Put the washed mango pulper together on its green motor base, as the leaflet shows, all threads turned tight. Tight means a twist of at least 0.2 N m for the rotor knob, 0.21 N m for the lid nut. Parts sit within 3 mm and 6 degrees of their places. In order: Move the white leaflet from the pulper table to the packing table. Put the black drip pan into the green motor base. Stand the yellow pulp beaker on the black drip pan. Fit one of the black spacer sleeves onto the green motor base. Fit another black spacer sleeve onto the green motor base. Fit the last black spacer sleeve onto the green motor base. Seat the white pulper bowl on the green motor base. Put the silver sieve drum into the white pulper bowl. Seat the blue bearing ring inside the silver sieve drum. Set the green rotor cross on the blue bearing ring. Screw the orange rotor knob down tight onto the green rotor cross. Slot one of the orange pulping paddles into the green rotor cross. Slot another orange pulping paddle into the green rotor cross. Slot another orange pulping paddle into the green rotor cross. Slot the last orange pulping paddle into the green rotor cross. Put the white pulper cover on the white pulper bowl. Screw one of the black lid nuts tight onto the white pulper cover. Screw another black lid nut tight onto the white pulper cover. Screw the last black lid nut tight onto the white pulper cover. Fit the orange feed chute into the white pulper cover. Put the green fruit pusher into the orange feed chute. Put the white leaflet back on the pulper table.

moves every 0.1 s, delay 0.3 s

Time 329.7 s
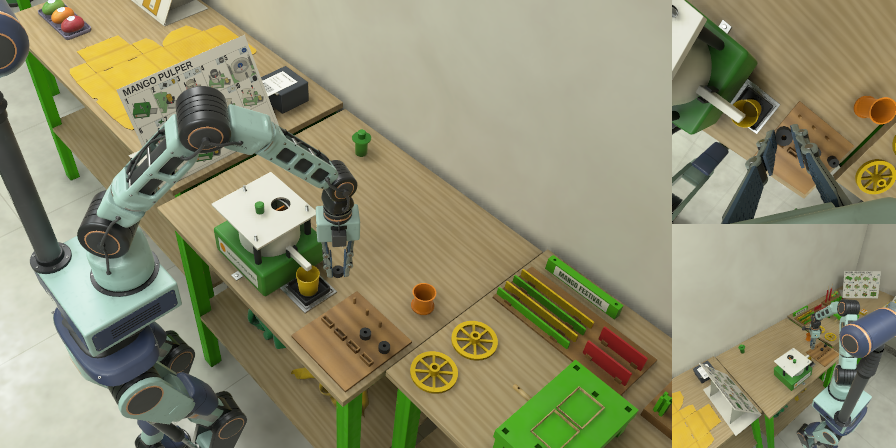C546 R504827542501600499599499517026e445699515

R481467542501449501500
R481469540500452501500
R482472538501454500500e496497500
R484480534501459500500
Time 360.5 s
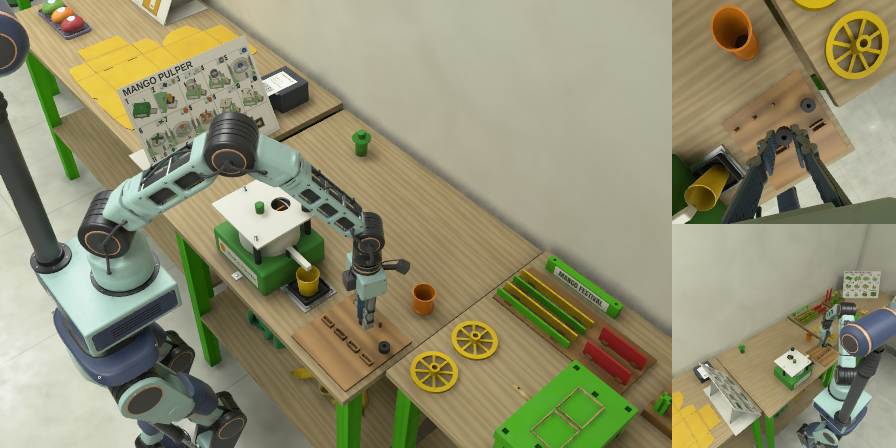C546 R521838515501600500539499408026e455709512

R461479543500450501500
R460483545501448501500e475483501
R460485545501449502500e478487500
R460485544500448502500
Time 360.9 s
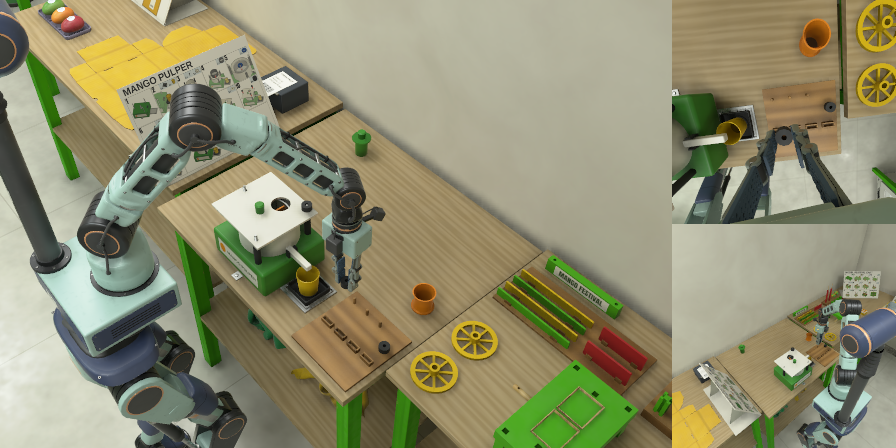C546 R508820529501600499581499441026e441696514

R460484545500448501500
R459484546501448501500
R460485545501448501500
R460485545501448501500
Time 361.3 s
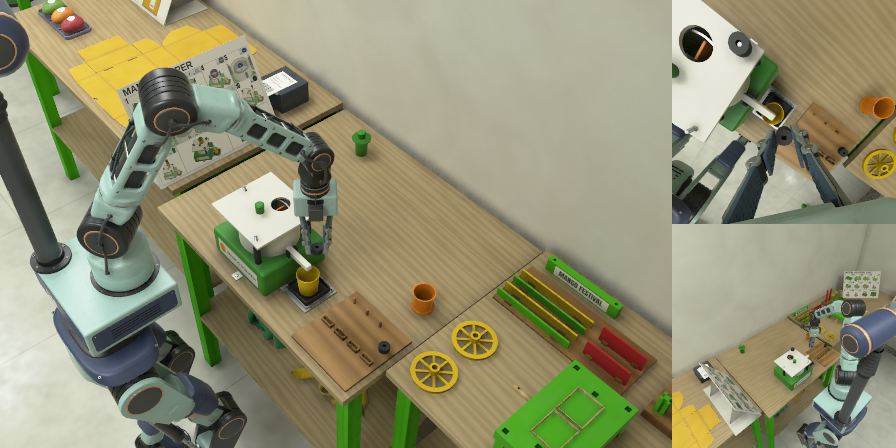C546 R491813548501600499599499515026e430689515

R460485545501448501500
R460485545501448501500
R461485546501448501500
R462486544500450501500e504501505
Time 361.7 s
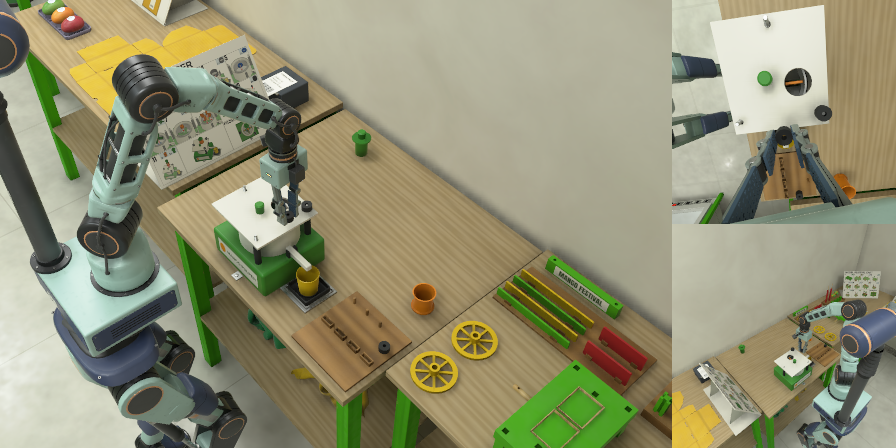C546 R473806567501600499559500581026e421685519

R466492539500455501500
R471500533501462501500
R478511525501472501500
R486520516501482501500
